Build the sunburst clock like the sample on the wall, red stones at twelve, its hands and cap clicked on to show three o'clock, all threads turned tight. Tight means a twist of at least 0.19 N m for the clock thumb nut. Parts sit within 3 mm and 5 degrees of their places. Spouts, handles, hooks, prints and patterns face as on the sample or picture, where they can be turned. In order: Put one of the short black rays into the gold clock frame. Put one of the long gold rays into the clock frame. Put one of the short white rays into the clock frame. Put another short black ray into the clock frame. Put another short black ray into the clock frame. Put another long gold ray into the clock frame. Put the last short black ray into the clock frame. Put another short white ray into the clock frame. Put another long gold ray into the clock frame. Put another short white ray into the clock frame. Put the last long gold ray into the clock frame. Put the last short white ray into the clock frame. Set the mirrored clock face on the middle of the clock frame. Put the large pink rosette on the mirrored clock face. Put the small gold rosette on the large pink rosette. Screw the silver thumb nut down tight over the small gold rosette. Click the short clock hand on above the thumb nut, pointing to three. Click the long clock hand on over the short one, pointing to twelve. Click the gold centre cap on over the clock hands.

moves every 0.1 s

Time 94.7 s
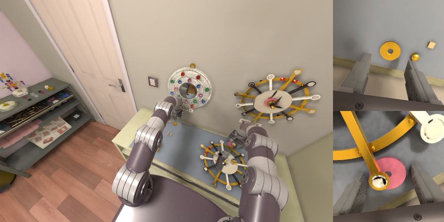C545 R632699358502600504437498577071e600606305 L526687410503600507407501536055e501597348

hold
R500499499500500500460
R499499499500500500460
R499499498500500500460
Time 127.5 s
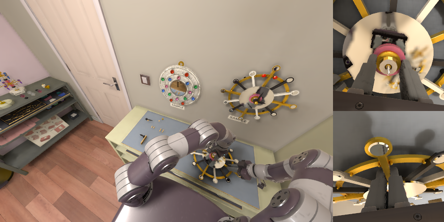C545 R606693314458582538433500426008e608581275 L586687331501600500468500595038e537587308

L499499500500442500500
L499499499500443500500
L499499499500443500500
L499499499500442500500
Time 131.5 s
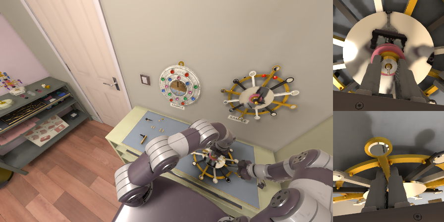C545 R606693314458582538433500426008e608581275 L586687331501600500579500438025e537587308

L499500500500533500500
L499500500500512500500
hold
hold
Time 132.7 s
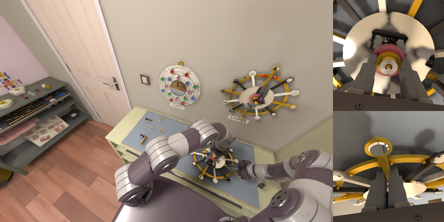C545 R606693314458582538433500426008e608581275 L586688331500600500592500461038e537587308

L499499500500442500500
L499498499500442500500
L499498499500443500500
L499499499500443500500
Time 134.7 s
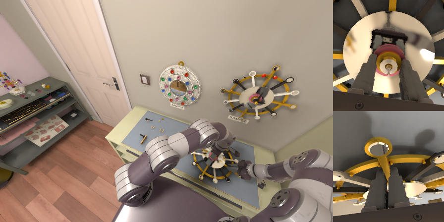C545 R606693314458582538433500426008e608581275 L586688331500600500432500427038e537587308

L499499499500446500500
L499499500500466500500
hold
hold
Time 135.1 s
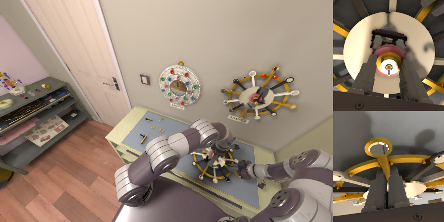C545 R606693314458582538433500426008e608581275 L586688331500600500467500406038e537587308

L498499499501500500500
hold
hold
L499499500500500499461
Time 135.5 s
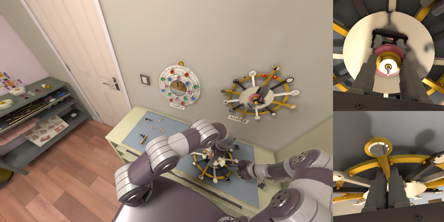C545 R606693314458582538433500426008e608581275 L586688331500600500467501406038e537586308

L499499500500504499500
L499499500500524500500
L499499500500546500500
L499500499500556500500
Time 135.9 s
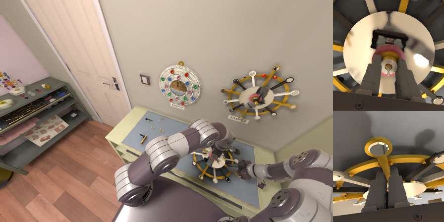C545 R606693314458582538433500426008e608581275 L586688331501600500429501430025e537586308

L499500499500557500500
L499500499500557500500
L499500499500558500500
L499500499500557500500
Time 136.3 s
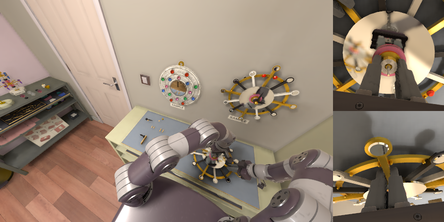C545 R606693314458582538433500426008e608581275 L586688331501600500400501509025e537586308

L498500499500557500500
L498500500500558500500
L499500500500558500500
L499500500500557500500
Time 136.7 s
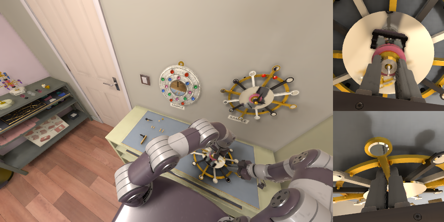C545 R606693314458582538433500426008e608581275 L586688332501600500442501581025e537587308

L499500500500557500500
L499500500500557500500
L499500500500558500500
L498500500501557500500
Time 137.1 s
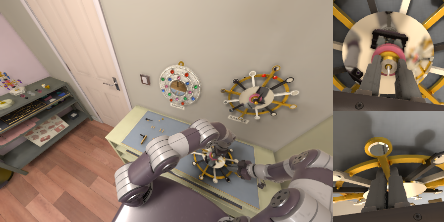C545 R606693314458582538433500426008e608581275 L586688332500600500523500597025e537587308

L498500500501557500500
L499500500500559500500
L499499500500560500500
L499499499500560500500
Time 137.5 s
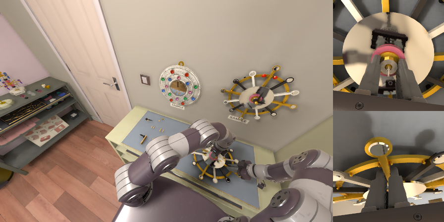C545 R606693314458582538433500426008e608581275 L586688332500600500588500547027e537587308

L499499499501560500500
L498499499500560500500
L498499500500555500500
L498499500500534500500
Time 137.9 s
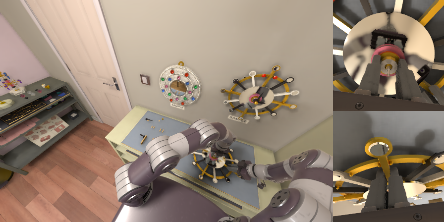C545 R606693314458582538433500426008e608581275 L586688332500600500595500470027e537587308

L498499499500514500500
hold
hold
R499499500500499499518 L498499499500501500512
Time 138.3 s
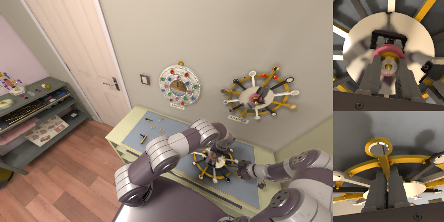C545 R606693314458582538433500426011e608581275 L586688331500600500594500465026e537587308

hold
R499499499500500500500
hold
hold
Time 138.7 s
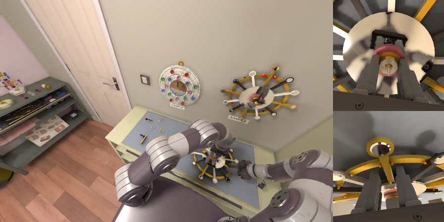C545 R606693314458582538433500426026e608581275 L586688331500600500593500464038e537586308

hold
R499498499 L499498500
R501492497 L500491500
R504486495 L498482500
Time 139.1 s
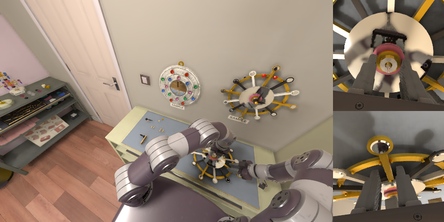C545 R607691313458582538433500426026e608580274 L586685331500600500593500464038e537586308

R505483494 L489474502500496500500
R506482494 L478472505500491500500
R505483494 L461481510500484500500
R505484493 L445492514500477500500
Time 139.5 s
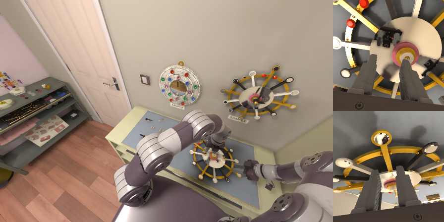C545 R610683311458582538433501426026e607575271 L574677335501600501598499481038e530575309

R506489489496504499500 L437497516499473500500
R508494483491509498500 L436498517500473501500
R512496471485516497500 L437499516500473501500
R518495460480523495500 L437499516500473501500
